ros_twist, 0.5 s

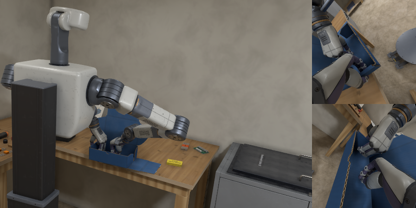R 463 -117 868, 21 0 -98, 35 93 8, 0, tips 14 44 123, 24 46 124, 5 50 124, -10 44 54, -22 43 49. L 438 4 883, 10 30 -95, 4 95 30, 7, tips 15 -36 123, 23 -58 123, 6 -58 121, -10 -41 62, -20 -39 55. Base. Camera -1101 -704 1630, 94 24 -26, 27 -96 10

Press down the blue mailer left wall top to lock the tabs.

right_twist: {linear: {x: 0.000, y: 0.000, z: 0.000}, angular: {x: 0.00, y: 0.00, z: 0.00}}
right_gripper: {position: 0.000}
right_thumb: {thumb_x: -0.003, thumb_y: -0.015, thumb_z: 0.005}
right_index: {index_x: 0.004, index_y: 0.006, index_z: 0.003}
right_middle: {middle_x: 0.001, middle_y: 0.008, middle_z: 0.004}
right_ring: {ring_x: 0.000, ring_y: -0.003, ring_z: 0.010}
right_little: {little_x: 0.002, little_y: -0.004, little_z: 0.009}
left_twist: {linear: {x: 0.001, y: 0.009, z: 0.004}, angular: {x: 0.00, y: 0.00, z: 0.00}}
left_gripper: {position: 0.000}
left_thumb: {thumb_x: 0.000, thumb_y: -0.002, thumb_z: -0.001}
left_index: {index_x: 0.000, index_y: 0.000, index_z: 0.000}
left_middle: {middle_x: -0.001, middle_y: -0.004, middle_z: 0.005}
left_ring: {ring_x: 0.000, ring_y: -0.007, ring_z: -0.003}
left_little: {little_x: -0.002, little_y: -0.002, little_z: -0.005}
cmd_vel: {linear: {x: 0.000, y: 0.000}, angular: {z: 0.000}}
